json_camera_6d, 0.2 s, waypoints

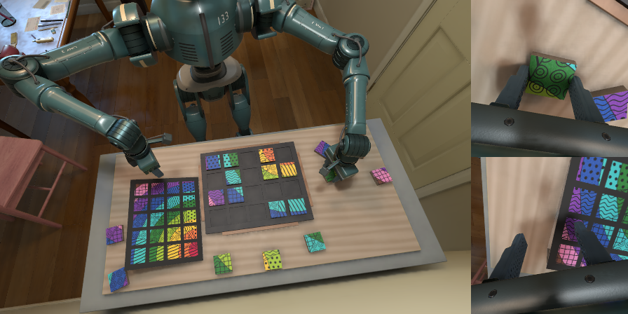R -267 28 750, 4 40 91, 54 76 -36, 63. L 348 55 824, 6 41 91, -36 -84 41, 53. Base. Camera 820, -4 -41 -91
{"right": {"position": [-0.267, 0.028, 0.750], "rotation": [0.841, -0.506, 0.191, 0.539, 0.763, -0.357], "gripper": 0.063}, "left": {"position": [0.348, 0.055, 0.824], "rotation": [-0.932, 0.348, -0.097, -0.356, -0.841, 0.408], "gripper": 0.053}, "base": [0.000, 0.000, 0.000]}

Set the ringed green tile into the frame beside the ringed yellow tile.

{"right": {"position": [-0.266, 0.030, 0.749], "rotation": [0.850, -0.496, 0.177, 0.524, 0.770, -0.363], "gripper": 0.063}, "left": {"position": [0.348, 0.053, 0.819], "rotation": [-0.933, 0.348, -0.097, -0.356, -0.841, 0.408], "gripper": 0.048}, "base": [0.000, 0.000, 0.000]}
